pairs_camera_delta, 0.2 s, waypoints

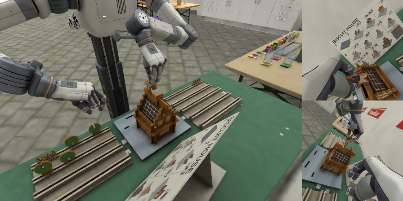R -190 26 527, 25 70 67, 90 -42 11, 22, tips 15 28 125, 23 65 126, 6 65 125, -10 41 66, -21 39 59. L 6 -83 641, 4 79 62, -59 -48 65, 2, tips 15 -37 124, 24 -54 125, 7 -54 125, -10 -42 56, -22 -41 51. Base. Camera 618, -4 -78 -63

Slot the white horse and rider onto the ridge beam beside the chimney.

R: position x=+0 y=+0 z=+0 grip=+1 thumb thumb_x=+0 thumb_y=-1 thumb_z=+0 index index_x=+0 index_y=+1 index_z=+0 middle middle_x=+0 middle_y=+0 middle_z=+0 ring ring_x=+0 ring_y=+0 ring_z=-1 little little_x=+1 little_y=+0 little_z=-1 | L: position x=+0 y=+2 z=+1 rotation rx=-0.6 ry=-0.6 rz=+0.0 grip=-2 thumb thumb_x=+2 thumb_y=-17 thumb_z=-6 index index_x=-2 index_y=+8 index_z=-3 middle middle_x=-1 middle_y=+8 middle_z=-4 ring ring_x=+0 ring_y=+0 ring_z=+0 little little_x=+0 little_y=+0 little_z=+0 | base forward=+0 left=+0 turn_left=+0.0
